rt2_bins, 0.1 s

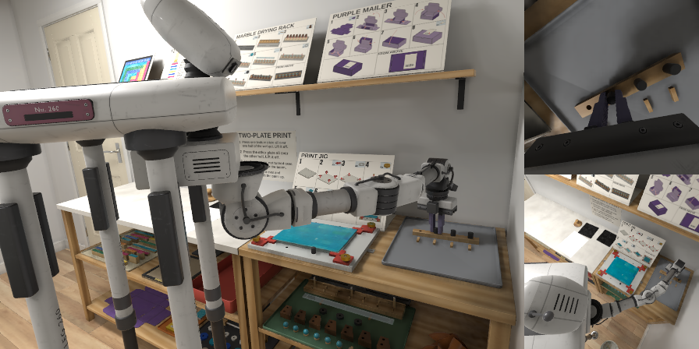R 887 326 834, 7 6 -100, 64 -77 0, 14. Base. Camera 281 -719 1326, 1 97 -23, 100 -3 -7

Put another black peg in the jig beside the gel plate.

0 128 128 133 128 128 128 255 128 128 128
